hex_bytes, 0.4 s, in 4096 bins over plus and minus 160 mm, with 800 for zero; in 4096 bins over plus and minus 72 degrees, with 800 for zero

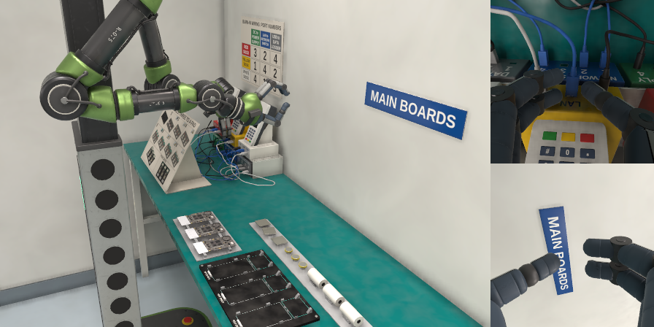R 120 295 1209, 92 -20 34, -18 -98 -7, 21, tips 0 -20 129, 12 18 131, -12 19 131. L -91 634 1903, 12 99 0, -33 4 94, 17, tips 0 18 145, 12 -17 146, -12 -17 147. Base. Camera 1557, 0 38 93, 100 0 0

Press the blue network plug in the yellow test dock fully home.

800800800800800800D598008008008008008008008008007F5806867800800800DCC800800800800800800800800800800800800
